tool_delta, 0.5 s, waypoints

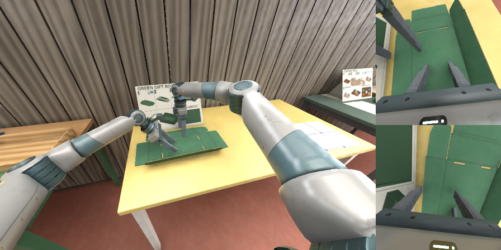R -36 487 632, 3 100 -9, 26 -10 -96, 99. L -79 501 512, 59 79 14, 23 0 -97, 60. Base. Head -17 35. Camera 520, 0 58 82, 100 0 0

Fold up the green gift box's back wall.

R499495516506500500499 L492499511501498499501
